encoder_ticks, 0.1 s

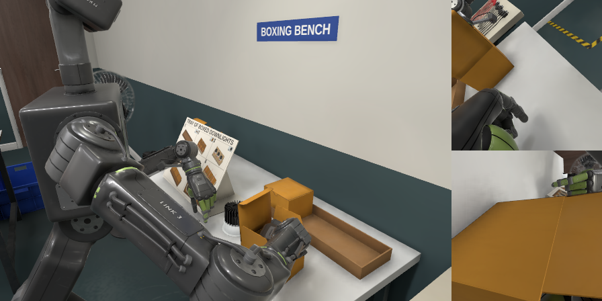R joints 55 50 -84 94 111 -32 -116, 476 -117 37, 58 28 -76, -47 88 -3, 30, tips 15 15 124, 14 75 125, 6 45 63, -10 42 56, -22 42 51. L joints -4 25 -14 129 51 -89 -40, 292 120 54, 0 0 -100, -27 96 1, 36, tips 15 -12 124, 15 -82 125, 7 -43 74, -10 -40 66, -21 -39 59. Torso joints 449. Base. Camera 134 -746 613, 26 90 -36, 95 -30 -3
2673,2614,1091,3120,3308,1685,731,30,15,15,124,14,75,125,6,45,63,-10,42,56,-22,42,51,1998,2328,1891,3520,2627,1037,1593,36,15,-12,124,15,-82,125,7,-43,74,-10,-40,66,-21,-39,59,449,0,0,2048

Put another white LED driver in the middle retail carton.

2664,2606,1095,3108,3310,1686,720,14,16,37,120,17,54,120,6,45,63,-11,41,57,-21,41,52,1998,2328,1891,3521,2627,1036,1593,36,15,-12,124,15,-83,125,7,-43,74,-10,-40,66,-21,-39,60,449,0,0,2048
